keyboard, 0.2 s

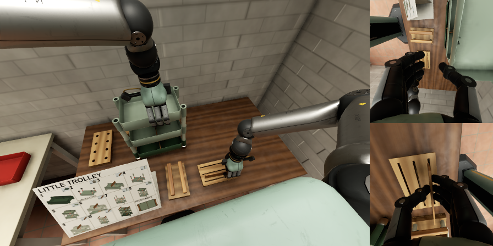R 225 738 257, 1 100 -8, 18 -8 -98, 0, tips 0 -10 144, 23 7 146, 0 7 146, -23 8 146. L -87 400 337, 8 99 -8, -15 9 98, 30, tips 0 25 145, 23 -22 146, 0 -22 146, -23 -23 147. Base. Camera 830, 0 79 61, 100 0 0

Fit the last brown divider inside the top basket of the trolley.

R> a12 r42 w6 e8 L> a25 f4 s28 i1 q9 j2
